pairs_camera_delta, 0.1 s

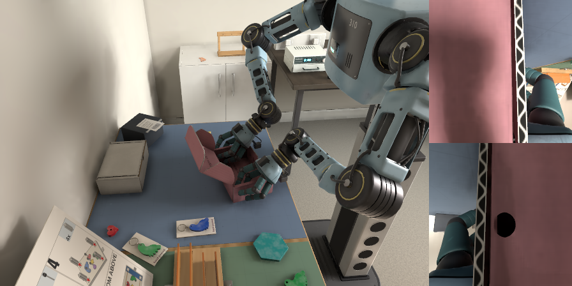R 24 42 1052, -73 66 17, 31 55 -77, 27, tips 18 -22 130, 19 21 129, -19 21 129, -19 -20 130. L 85 144 906, -74 66 16, 33 55 -77, 15, tips 18 19 128, 19 -13 127, -19 -12 127, -19 18 129. Base. Camera 690, -2 -81 -59

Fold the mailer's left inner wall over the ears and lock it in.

R: position x=+2 y=-1 z=-1 rotation rx=-0.5 ry=-1.0 rz=+0.4 grip=+4 thumb thumb_x=+0 thumb_y=-1 thumb_z=+1 index index_x=+0 index_y=+3 index_z=+1 middle middle_x=+0 middle_y=+2 middle_z=+1 ring ring_x=+0 ring_y=-3 ring_z=+1 | L: position x=+1 y=+0 z=-1 rotation rx=-0.1 ry=-0.2 rz=+0.6 grip=+11 thumb thumb_x=+0 thumb_y=+3 thumb_z=+2 index index_x=+0 index_y=-9 index_z=+3 middle middle_x=+0 middle_y=-9 middle_z=+3 ring ring_x=+0 ring_y=+5 ring_z=+2 | base forward=+0 left=+0 turn_left=+0.0
